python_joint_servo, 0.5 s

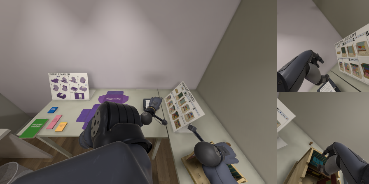R joints 45 -1 -75 99 -10 -105 78, 490 92 215, 27 -5 -96, 95 -13 27, 17, tips 15 25 125, 15 69 126, 7 43 74, -10 40 66, -22 39 60. L joints -34 23 16 129 -42 -46 71, 399 478 220, 55 45 -71, -54 -46 -71, 28, tips 14 -18 124, 15 -76 126, 6 -44 74, -10 -40 66, -21 -39 60. Torso joints 800. Base. Head 70 40. Camera 79 80 741, 26 72 -64, 94 -35 0
right.servo_j([0.783, -0.025, -1.305, 1.734, -0.169, -1.834, 1.354])
right.gripper.move(0.017)
right.move_thumb(0.015, 0.025, 0.125)
right.move_index(0.015, 0.069, 0.126)
right.move_middle(0.007, 0.043, 0.074)
right.move_ring(-0.010, 0.040, 0.066)
right.move_little(-0.022, 0.039, 0.060)
left.servo_j([-0.595, 0.409, 0.281, 2.255, -0.740, -0.795, 1.245])
left.gripper.move(0.028)
left.move_thumb(0.014, -0.018, 0.124)
left.move_index(0.015, -0.076, 0.126)
left.move_middle(0.006, -0.044, 0.074)
left.move_ring(-0.010, -0.040, 0.066)
left.move_little(-0.021, -0.039, 0.060)
torso.move(0.800)
base.move(0.000, 0.000, 0.000)
head.move(1.218, 0.698)

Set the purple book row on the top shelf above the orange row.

right.servo_j([0.774, 0.007, -1.302, 1.818, -0.172, -1.884, 1.342])
right.gripper.move(0.020)
right.move_thumb(0.015, 0.023, 0.125)
right.move_index(0.015, 0.071, 0.126)
left.servo_j([-0.596, 0.408, 0.281, 2.257, -0.742, -0.795, 1.244])
left.gripper.move(0.027)
left.move_middle(0.006, -0.044, 0.073)
head.move(1.219, 0.698)
